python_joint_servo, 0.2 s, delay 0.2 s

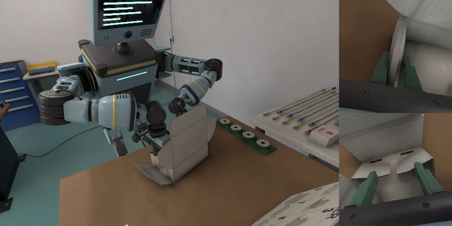R joints 123 25 -106 94 -85 76 -24, 512 -103 79, -2 1 -100, -100 -4 2, 65. L joints 114 28 -111 117 36 -78 108, 517 99 38, 62 2 -78, 8 -100 4, 22. Torso joints 391. Base. Camera 1008 -389 575, -72 51 -46, 61 79 -9
right.servo_j([2.146, 0.441, -1.852, 1.646, -1.488, 1.323, -0.426])
right.gripper.move(0.065)
left.servo_j([1.981, 0.492, -1.943, 2.039, 0.629, -1.355, 1.889])
left.gripper.move(0.022)
torso.move(0.391)
base.move(0.000, 0.000, 0.000)

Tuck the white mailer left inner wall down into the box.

right.servo_j([2.129, 0.432, -1.865, 1.631, -1.497, 1.316, -0.433])
right.gripper.move(0.066)
left.servo_j([1.948, 0.475, -1.989, 1.973, 0.628, -1.328, 1.884])
left.gripper.move(0.014)
